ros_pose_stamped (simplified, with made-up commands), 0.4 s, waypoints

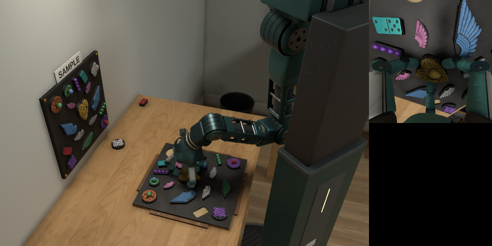R 167 251 20, 2 3 -100, -77 -64 -3, 54, tips 0 -35 144, 30 18 142, -30 18 142. Base. Camera -556 720 906, 67 -42 -61, -54 -84 0
pose: {position: {x: 0.1670, y: 0.2509, z: 0.0205}, orientation: {x: -0.904, y: 0.427, z: -0.003, w: 0.016}}
gripper: {position: 0.0537}
thumb: {thumb_x: 0.0000, thumb_y: -0.0353, thumb_z: 0.1441}
index: {index_x: 0.0304, index_y: 0.0175, index_z: 0.1415}
middle: {middle_x: -0.0304, middle_y: 0.0175, middle_z: 0.1417}
base: {forward: 0.0000, left: 0.0000, turn_left: 0.000}

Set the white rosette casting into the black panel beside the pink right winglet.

pose: {position: {x: 0.1867, y: 0.2583, z: 0.0532}, orientation: {x: -0.889, y: 0.458, z: -0.003, w: 0.016}}
gripper: {position: 0.0605}
thumb: {thumb_x: 0.0000, thumb_y: -0.0391, thumb_z: 0.1470}
index: {index_x: 0.0333, index_y: 0.0191, index_z: 0.1456}
middle: {middle_x: -0.0327, middle_y: 0.0187, middle_z: 0.1455}
base: {forward: 0.0003, left: 0.0000, turn_left: 0.000}
